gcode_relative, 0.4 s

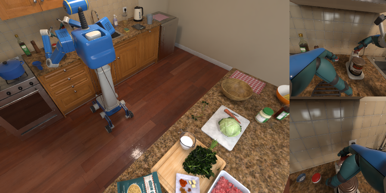R 761 80 280, 38 59 -71, 84 -55 -1, 88, tips 15 0 124, 21 101 124, 4 107 122. L 568 211 278, 24 -67 -71, -94 -34 0, 96, tips 15 12 123, 21 -106 124, 4 -106 125. Base. Camera -1459 520 1099, 51 -44 -74, -65 -76 0

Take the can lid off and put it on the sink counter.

T1 G91 G1 X5.2 Y-48.9 Z3.6 A0.0 B0.0 C0.0 S96.0
T1 M100 (thumb) -0.1 -10.6 -2.6
T1 M100 (index) 0.0 6.8 -1.7
T1 M100 (middle) 0.0 3.9 -0.8
T2 G91 G1 X0.2 Y0.3 Z-0.1
